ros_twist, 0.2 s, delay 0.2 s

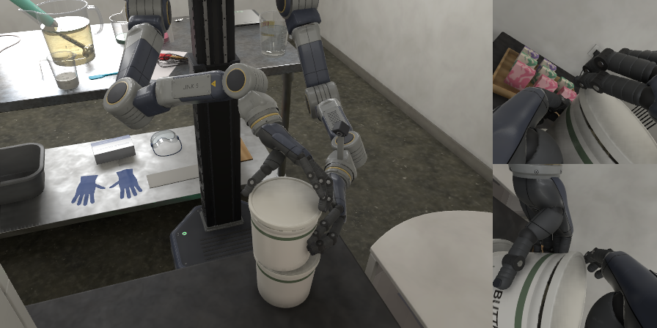R 705 -62 249, 60 -39 -70, 56 83 1, 96, tips 15 -26 115, 21 121 115, 4 118 117, -13 115 117, -28 111 98. L 705 -34 191, 15 -97 -21, -99 -16 0, 96, tips 15 19 118, 21 -105 125, 4 -103 126, -12 -103 122, -28 -101 104. Camera 1203 -289 750, -76 23 -61, 30 96 0

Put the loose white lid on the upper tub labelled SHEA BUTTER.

right_twist: {linear: {x: 0.004, y: -0.001, z: -0.015}, angular: {x: 0.00, y: 0.00, z: 0.00}}
right_gripper: {position: 0.096}
right_thumb: {thumb_x: 0.000, thumb_y: 0.000, thumb_z: 0.000}
right_index: {index_x: 0.000, index_y: 0.000, index_z: 0.000}
right_middle: {middle_x: 0.000, middle_y: 0.000, middle_z: 0.000}
right_ring: {ring_x: 0.000, ring_y: 0.000, ring_z: 0.000}
right_little: {little_x: 0.000, little_y: 0.000, little_z: 0.000}
left_twist: {linear: {x: 0.000, y: 0.000, z: 0.000}, angular: {x: 0.00, y: 0.00, z: 0.00}}
left_gripper: {position: 0.093}
left_thumb: {thumb_x: 0.000, thumb_y: 0.000, thumb_z: 0.000}
left_index: {index_x: 0.000, index_y: 0.000, index_z: 0.000}
left_middle: {middle_x: 0.000, middle_y: 0.000, middle_z: 0.000}
left_ring: {ring_x: 0.000, ring_y: 0.000, ring_z: 0.000}
left_little: {little_x: 0.000, little_y: 0.000, little_z: 0.000}
